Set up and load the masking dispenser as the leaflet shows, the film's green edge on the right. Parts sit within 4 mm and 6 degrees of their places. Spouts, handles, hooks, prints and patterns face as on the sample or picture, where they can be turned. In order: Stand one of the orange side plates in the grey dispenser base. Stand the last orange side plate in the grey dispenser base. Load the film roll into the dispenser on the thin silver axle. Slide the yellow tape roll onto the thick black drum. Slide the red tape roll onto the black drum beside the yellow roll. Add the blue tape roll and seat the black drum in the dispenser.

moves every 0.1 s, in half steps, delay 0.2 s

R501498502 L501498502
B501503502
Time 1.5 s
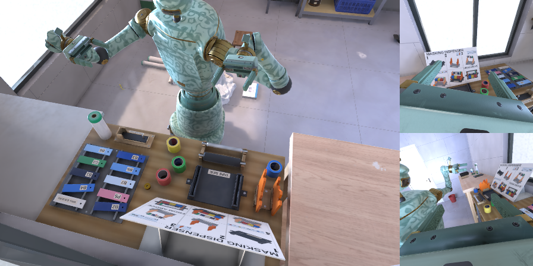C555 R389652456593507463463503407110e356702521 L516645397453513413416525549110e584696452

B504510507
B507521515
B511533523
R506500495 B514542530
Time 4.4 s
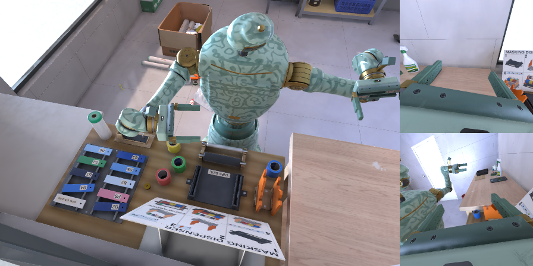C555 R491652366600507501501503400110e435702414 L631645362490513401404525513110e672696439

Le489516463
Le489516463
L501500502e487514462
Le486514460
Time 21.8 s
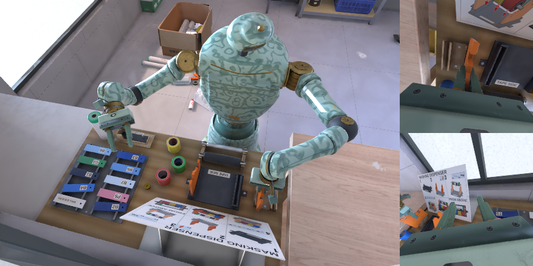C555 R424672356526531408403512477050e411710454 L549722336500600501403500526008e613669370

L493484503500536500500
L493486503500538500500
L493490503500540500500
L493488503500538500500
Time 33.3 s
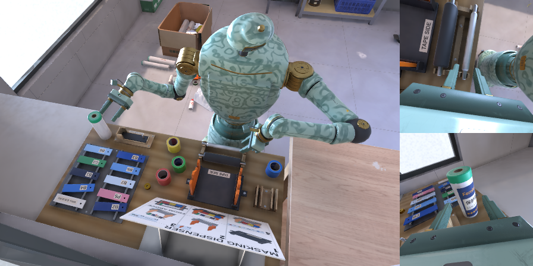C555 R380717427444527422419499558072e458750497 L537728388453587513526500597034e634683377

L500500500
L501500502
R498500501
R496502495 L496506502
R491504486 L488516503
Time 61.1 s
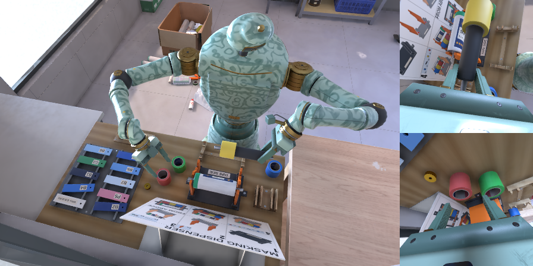C555 R449721360543584468557502582074e405680447 L544689352444579477522541589037e641668382

R494502501
hold
hold
R504504498
R507512497
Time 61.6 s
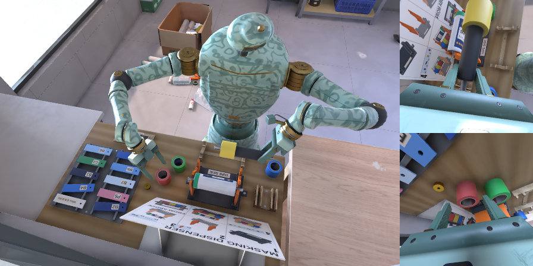C555 R445724360540586470560500580074e406680446 L544689353444579477522541589037e641668382

R515528493
R520538491
R523546487
R522542485
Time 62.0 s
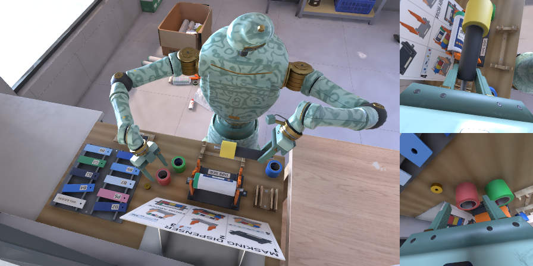C555 R447728359540586470560500580074e406681445 L544689353444579477522541589037e641668382

R517532490
R511518495
R504506498
hold
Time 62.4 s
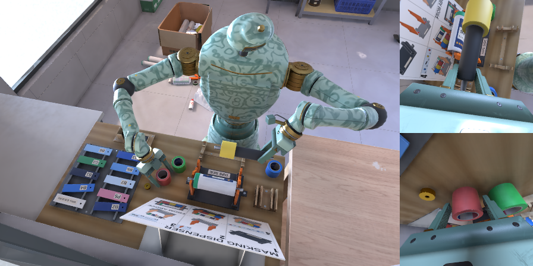C555 R451736356540586470560500580074e408685442 L544689352444579477522541589037e641668382

hold
R501498502500500500460
R501498502500500500460
R501498502500500500460
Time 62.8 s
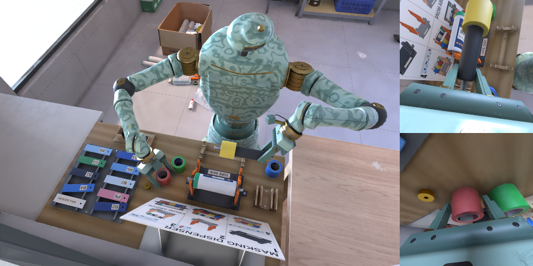C555 R451737356540586470560500580071e408685441 L544689352444579477522541589037e641668382

R500498500500500500490
R500498500500500500490
R501498502500500500490
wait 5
R500488500 L494498505503496501500
R500476500 L487500510509492500500
R501462493501500493500 L477500517515486500500
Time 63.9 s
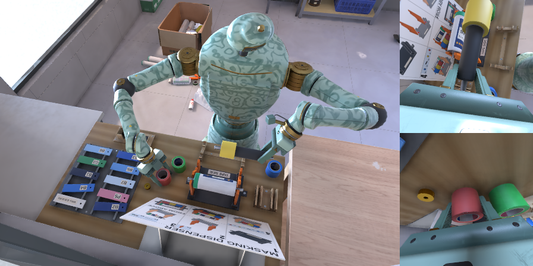C555 R452737356540586470560500580058e408685441 L544689352444579477522541589037e641668382

R500454487504502485500 L470498521521480497500
R501454478509504476500 L463498524523476498500
R500458471510504469500 L461500525526474499500
R502460466510504464500 L462500527527474501500
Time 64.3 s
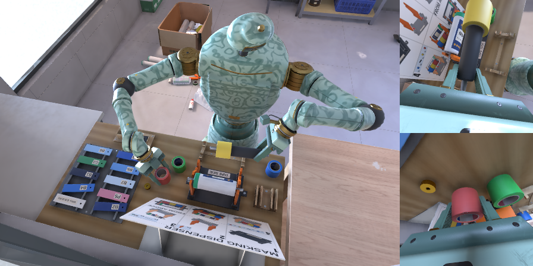C555 R452730354544585471560496580058e409684440 L539689355447582480513532594037e636666379

R501460464511506462500 L462500527527474501500
R505458467513506461500 L462498527526476503500
R510456473511504462500 L463498524522478505500
R518454483511504462500 L473498517517482503500
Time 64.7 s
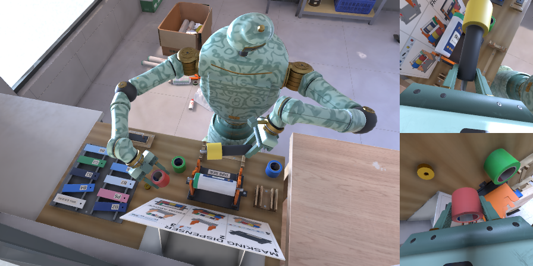C555 R452721348563573476559475577058e413684433 L531689360451586486494513599037e627664375

R524450491511506462500 L482498513512488501500
R529448495510506460500 L491498509505494502500
R530446497510506460500
R533448500513504461500
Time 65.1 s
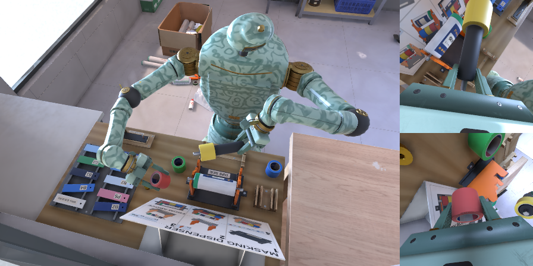C555 R455712343581555479551453572058e417686427 L525689364452587491481500598037e620664372

R533448505513504461500
R534452511512504459500
R534456517512506459500
R534462522511506462500
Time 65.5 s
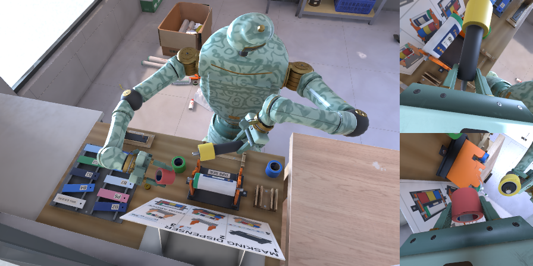C555 R462701343592532480537434566058e418689426 L525690364451587491480499598037e620664372

R536462525511504462500e486530531
R537464527512504459500e488530532
R537464527512504459500e490534531
R532464527511504462500e494538529
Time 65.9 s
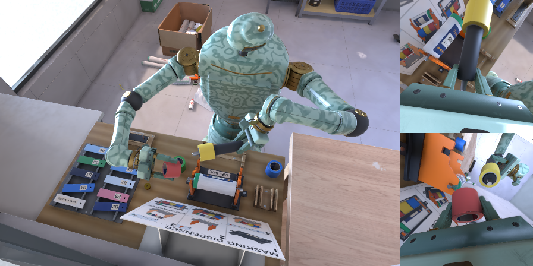C555 R468694346597511478522422559058e416695431 L524689364451587491480499598037e620664372

R531468523510504464500e497536526
R521474517507504472500
R515484513505502482500
R508490507
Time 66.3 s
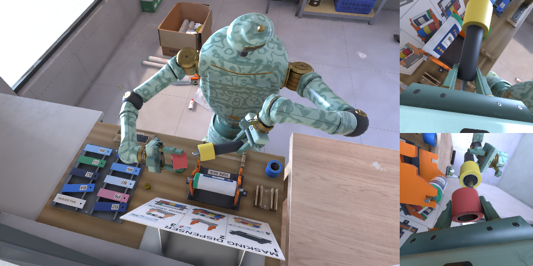C555 R476686352595483474498414551058e414702437 L524690364451587491480499598037e620664372

R503498503501500497500
R501498502
hold
hold
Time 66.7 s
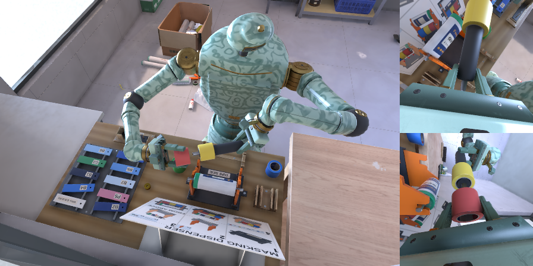C555 R478684353593476473492413549058e414704439 L525689364451587491480499598037e620664372

hold
R508498503
R516498506
R527498510
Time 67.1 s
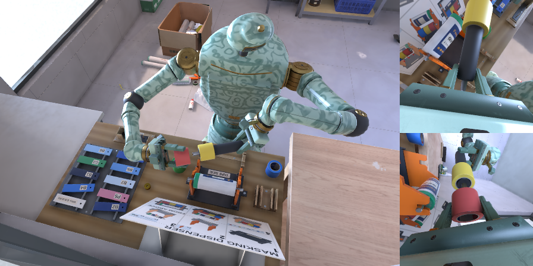C555 R478684353593476473492413549058e414704439 L525689364451587491480499598037e620664372

R534498511
R534498511
R531500510
R530500508
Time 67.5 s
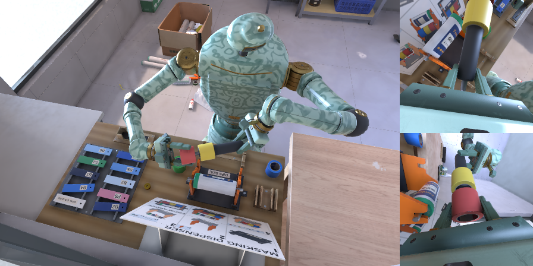C555 R484684355593476473492413549058e414705439 L524689364451587491480499598037e620664372

R530500508
R535498508
R540498510
R543498511
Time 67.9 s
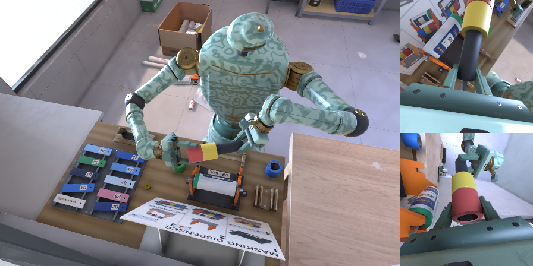C555 R490684356593476473492413549058e415706439 L525689364451587491480499598037e620664372

R539498508
R530498508
R522498505
R511500504
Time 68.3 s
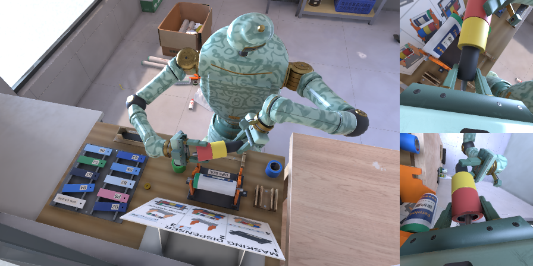C555 R498684358593476473492413549058e416708437 L525689364451587491480499598037e620664372

hold
R498498501
hold
R498498501
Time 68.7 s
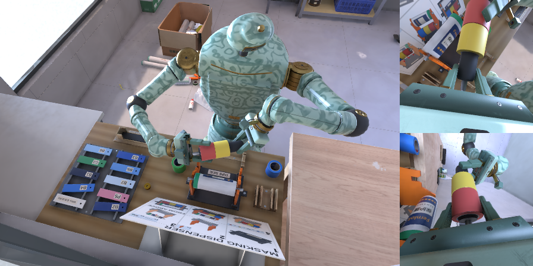C555 R500684358593476473492413549058e417708437 L525690364451587491480499598037e620664372

hold
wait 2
R501498502498500501510
hold
hold
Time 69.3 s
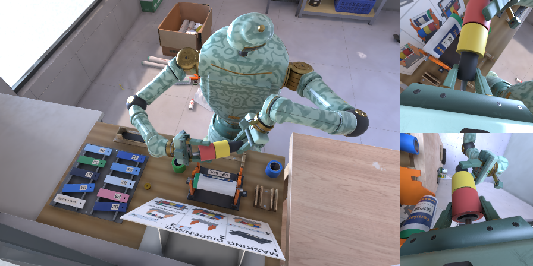C555 R500684358593476473492413549064e417708437 L525689364451587491480499598037e620664372

hold
R496500502
R491500500
R481498498
R469498495
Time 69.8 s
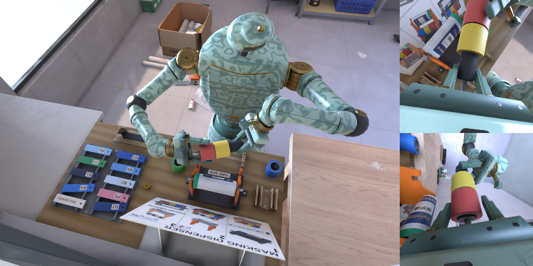C555 R499684358593476473492414550068e417708437 L525690364451587491480499598037e620664372

R462498494
R462498494500498500500
R467498495
R476498496
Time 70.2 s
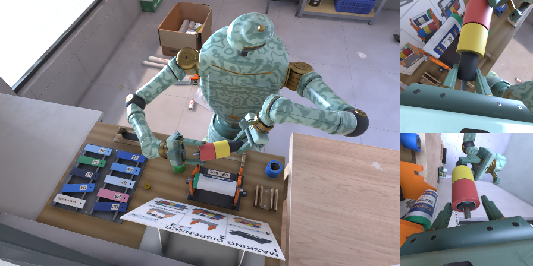C555 R493684357593476473492414550068e416707438 L524690364451587491480499598037e620664372

R486498498
hold
hold
R501500502500500500460
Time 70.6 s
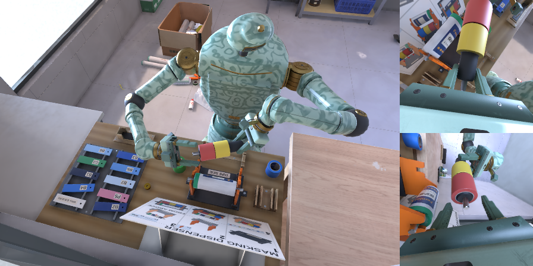C555 R488684356593476474491414550068e415706438 L524690364451587491480499598037e620664372

R501500502500500500460
R501498502500500500460
R501498502500500500471
hold
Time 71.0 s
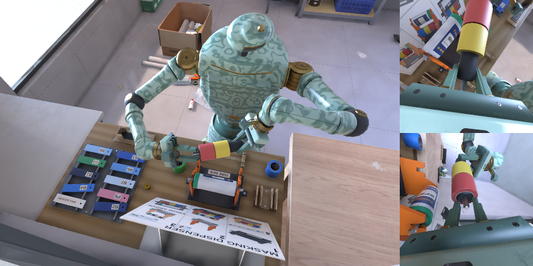C555 R488684356593476474491414550019e415706438 L525690364451587491480499598037e620664372

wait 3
L501498502500500500516
hold
hold
R499496503500500500500
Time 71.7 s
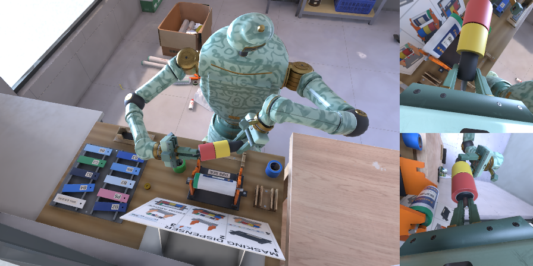C555 R488684356593476474491414550011e415706439 L525689364451587491480499598045e620664372

L503492503
L510480502
R495498503 L520468504499500498500
R485498505 L530460508498502496500
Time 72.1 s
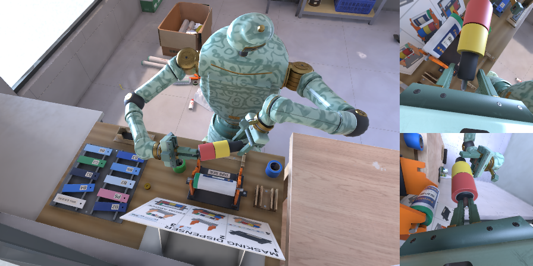C555 R488684356594477474492413550011e415705439 L525689364451587491480499598053e620664372

R468498508 L536466510496508491500
R453496513 L534486511493514485500
R449498513 L531512510490518478500
R459498510 L528528509486520475500
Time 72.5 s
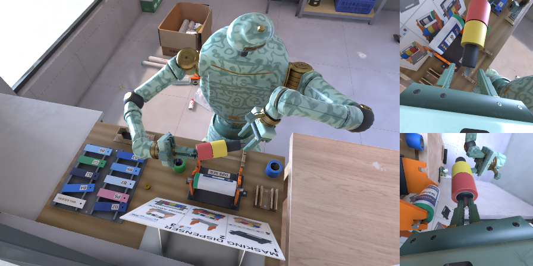C555 R486684356594477474492413550011e414705440 L529683365453588491481500598053e623659374

R477498506 L526536508486522474500
R491498504 L526538508485524472500
R499498503 L528536507485524472500
L528536507485524472500
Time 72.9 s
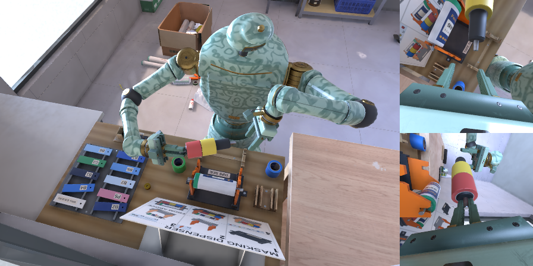C555 R476684359594477474492414550011e411703444 L536687367467594489498511599053e624656376

L528536507485522472500
L528536507485522472500
L528536507487522471500
L527536505487524471500
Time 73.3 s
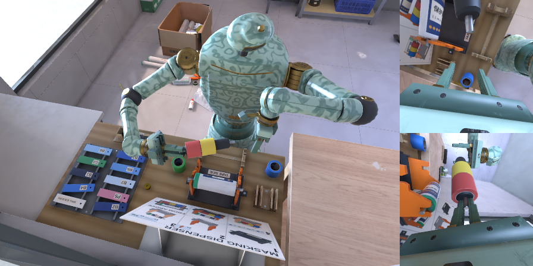C555 R476684359594477474492414550011e411703444 L542695368484597482518520596053e622652376

L525534506486524474528
L525534506486524474500
L527532505485522472500
L527532505485522472500
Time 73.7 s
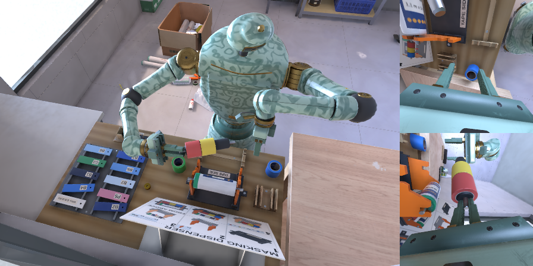C555 R476684359594477474492414550011e411703444 L547702369500597474539524589068e620649377

L525534506485522472500
L525534506486524474500
L525532506487524473500
L524532504485524472500
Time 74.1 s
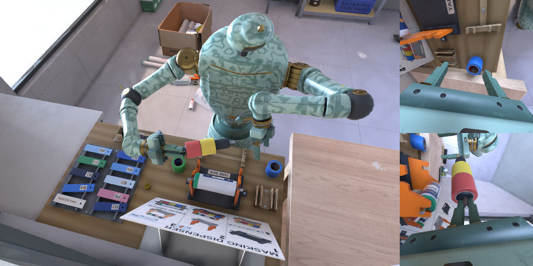C555 R476684359594477474492414550011e411703444 L552710370513592462557524578081e615646377

L524532504485522472500
L522532505485522472500
L522530505486522474500
L522530505486524474500
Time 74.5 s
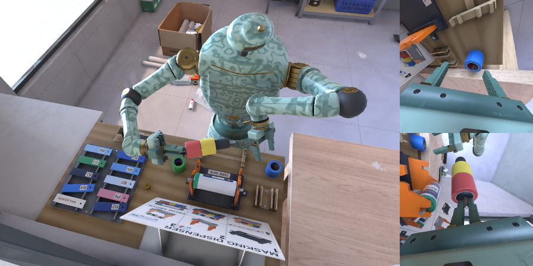C555 R476684359594477474492414550011e411703444 L558717371524583450574518564081e608643376

L522530505487522473500
L522530505488522475500
L518524505488518479500
L512516503491512485500
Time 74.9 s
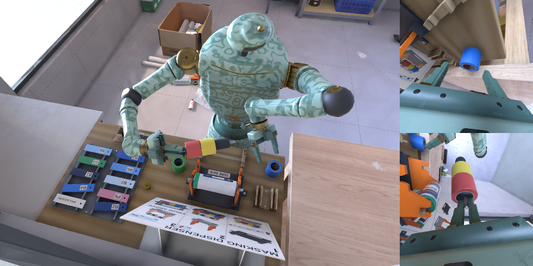C555 R476684359594477474492414550011e411703444 L562724372529572437587508550081e597641376

L506508504496506491500
hold
L501500502500502500500
hold
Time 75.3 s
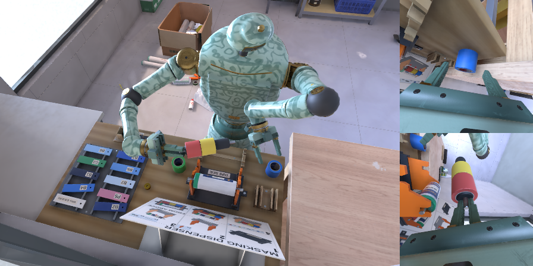C555 R476684359594477474492414550011e411703444 L565727372531565430591500541081e588641377

hold
L503504497
L506510489
L511520477
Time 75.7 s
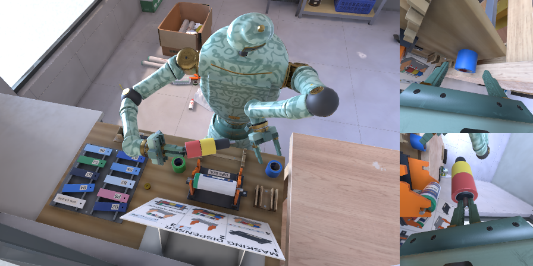C555 R476684359594477474492414550011e411703444 L565728372530565430592500540081e588641377

L516528468
L519532465
L517532466
L512524474
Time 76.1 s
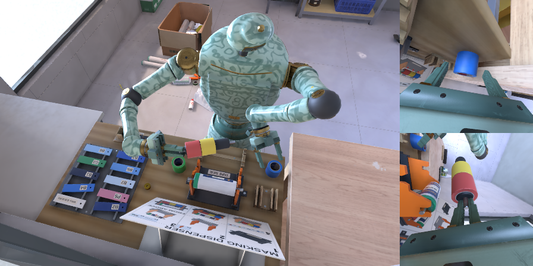C555 R476684359594477474492414550011e411703444 L567732368531564430592500540081e590644375

L508514483
hold
L500500500
hold
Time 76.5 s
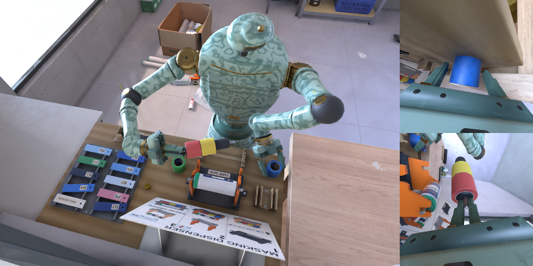C555 R476684359594477474492413550011e411703444 L570737362531565430592500540081e593647374

L501500502500498500460
L501498502500498500460
L500498500500500500460
L500498500499500498490
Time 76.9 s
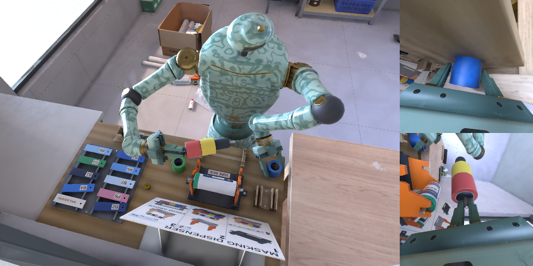C555 R476684359594477474492414550011e411703444 L570737362531565430591500541059e593647373

L501498502499500498490
L501498502500500500490
hold
hold
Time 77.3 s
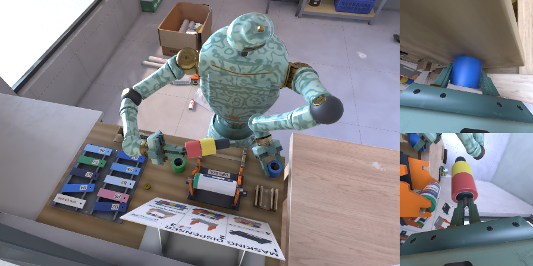C555 R476684359594477474492414550011e411703444 L570737362532564430592499540059e593647373

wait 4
L501490502
L499478503
L497466503503496505500
L493462503507490510500e542482509
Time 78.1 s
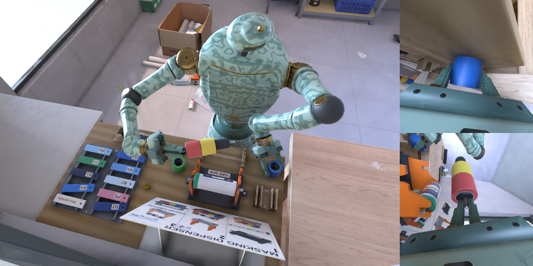C555 R476684359594477474492414550011e411703444 L570737362531564430592499540059e593647374

L489464505511484515500e554488506
L485470507516482519500
L482476508517480523500
L479478507518478525500
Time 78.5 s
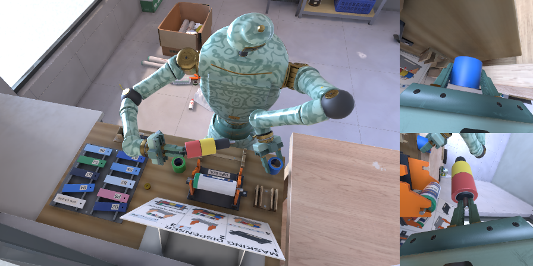C555 R476684359594477474492414550011e411703444 L568730362531570435589503546059e601643375

L477478508518476525500
L478478510518476525500
L478478510518478525500
L477478508518478525500
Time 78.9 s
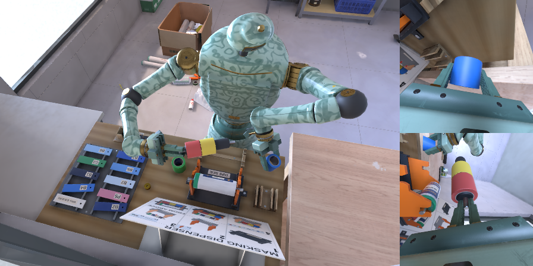C555 R476684359594477474492413550011e411703444 L564725364528582450579510561059e611644376

L477478508520478524500
L477476508518478525500
L476476511518478525500
L476476511518478525500
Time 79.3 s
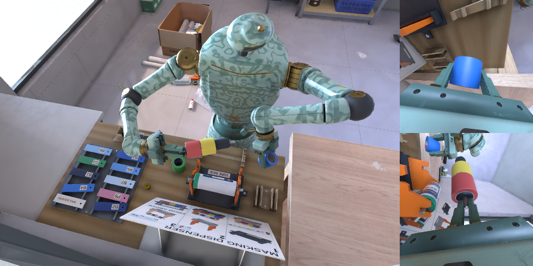C555 R476684359594477474492414550011e411703444 L559721365519592466565514574059e617647377

L476476509518478525500
L476476509520476524500
L476474509520476524500
L475474507518478525500
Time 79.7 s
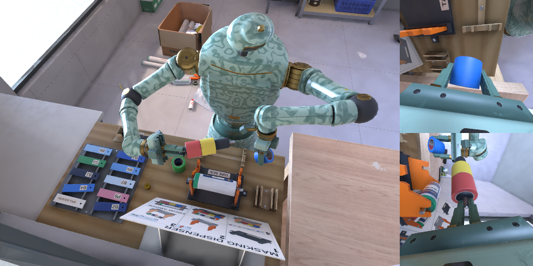C555 R476684359594477474492414550011e411703444 L555716367508597479552514584059e622651377

L477474506518478525500
L476474509518478525500
L476472509518478525500
L475472507518478525500
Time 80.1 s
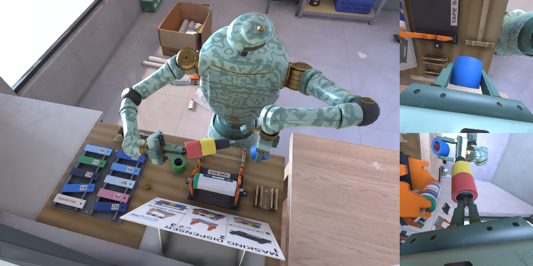C555 R476684359594477474492414550011e411703444 L549711369492599494532508594059e626655377

L475472507518476525500
L475472507518476525500
L473472508518478525500
L474470506519478526500
